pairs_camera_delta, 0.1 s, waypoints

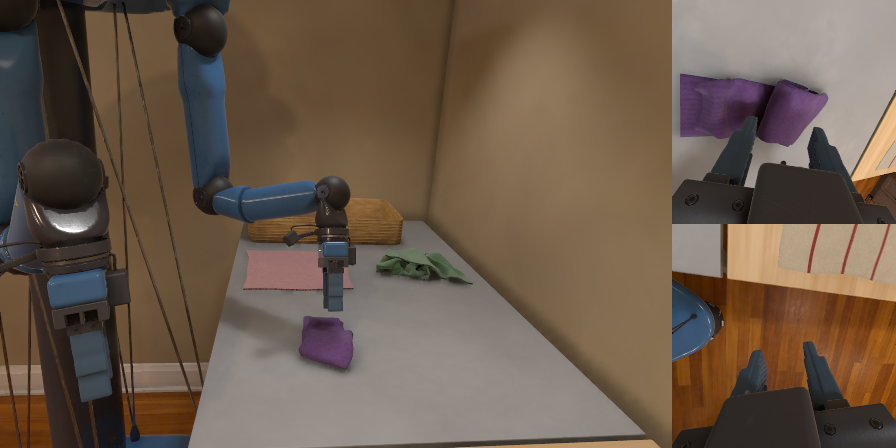R -263 169 509, 10 99 11, 42 6 -90, 40. L -6 161 930, 1 100 -9, 16 -9 -98, 56. Base. Camera 1306, 6 -96 -28

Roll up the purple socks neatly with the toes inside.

R: position x=+0 y=+0 z=+0 | L: position x=+3 y=+9 z=-25 rotation rx=+18.5 ry=+7.7 rz=+3.5 | base forward=+0 left=+0 turn_left=+0.0
